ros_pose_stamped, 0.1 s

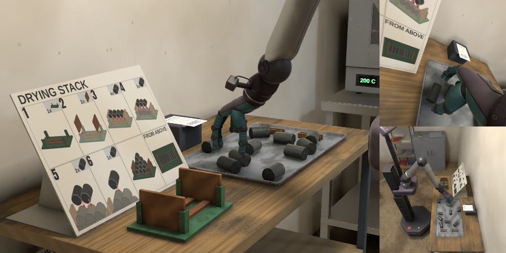R 551 -90 72, 4 8 -100, 93 -36 1, 73, tips 15 3 124, 24 91 125, 6 91 125, -10 40 66, -22 40 59. Base. Camera -153 1231 502, 51 -82 -25, -85 -53 -1
pose: {position: {x: 0.5506, y: -0.0903, z: 0.0721}, orientation: {x: -0.824, y: -0.565, z: -0.039, w: 0.023}}
gripper: {position: 0.0730}
thumb: {thumb_x: 0.0154, thumb_y: 0.0027, thumb_z: 0.1242}
index: {index_x: 0.0237, index_y: 0.0907, index_z: 0.1252}
middle: {middle_x: 0.0065, middle_y: 0.0908, middle_z: 0.1255}
ring: {ring_x: -0.0099, ring_y: 0.0403, ring_z: 0.0658}
little: {little_x: -0.0218, little_y: 0.0395, little_z: 0.0593}
base: {forward: 0.0000, left: 0.0000, turn_left: 0.000}

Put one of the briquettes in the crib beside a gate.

pose: {position: {x: 0.5506, y: -0.0902, z: 0.0694}, orientation: {x: -0.824, y: -0.565, z: -0.040, w: 0.024}}
gripper: {position: 0.0734}
thumb: {thumb_x: 0.0155, thumb_y: 0.0028, thumb_z: 0.1242}
index: {index_x: 0.0236, index_y: 0.0909, index_z: 0.1252}
ring: {ring_x: -0.0099, ring_y: 0.0403, ring_z: 0.0659}
little: {little_x: -0.0216, little_y: 0.0395, little_z: 0.0594}
base: {forward: 0.0000, left: 0.0001, turn_left: 0.000}
